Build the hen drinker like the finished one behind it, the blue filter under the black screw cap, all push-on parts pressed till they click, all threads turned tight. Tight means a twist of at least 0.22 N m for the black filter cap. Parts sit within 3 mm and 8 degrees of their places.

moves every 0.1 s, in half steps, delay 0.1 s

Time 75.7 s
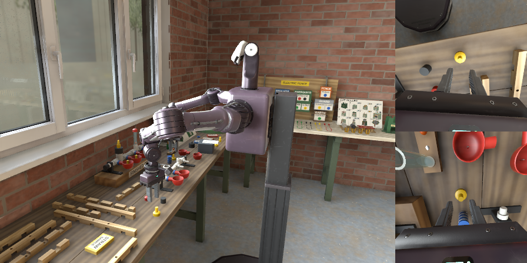C516 R462663692499600500595501468034e530566678 L453660524500600500444500417033e479558462

L502498499
hold
R504498499 L501498502
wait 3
R503518500
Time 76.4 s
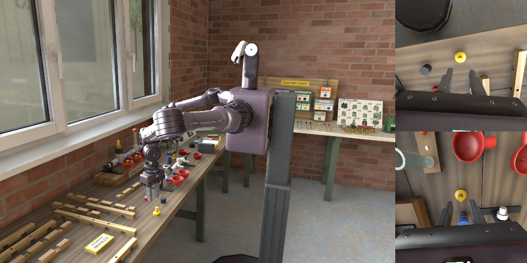C516 R462663692499600500595501468034e531566678 L453660524500600500444500417033e479558462

R501536502
R501538502
R503528500500500500466
R503516500 L503498500
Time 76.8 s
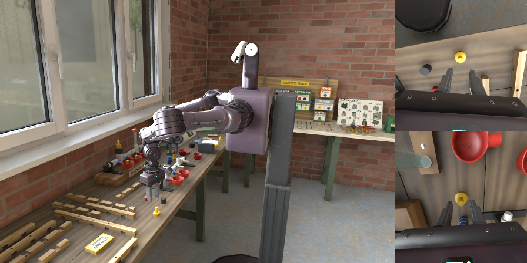C516 R462670692500600500595500468034e529569676 L453660524500600500444500417033e479558462

R503506500
R503500497
hold
hold
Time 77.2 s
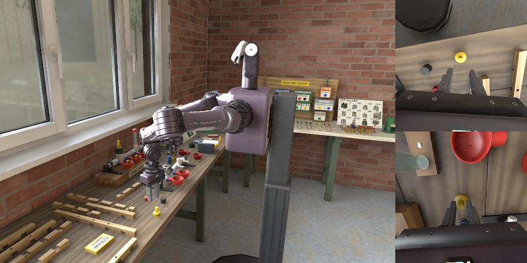C516 R462672692499600500595500468013e528571676 L453660524500600500444500417033e479558462

hold
hold
hold
R505468493
R507438481
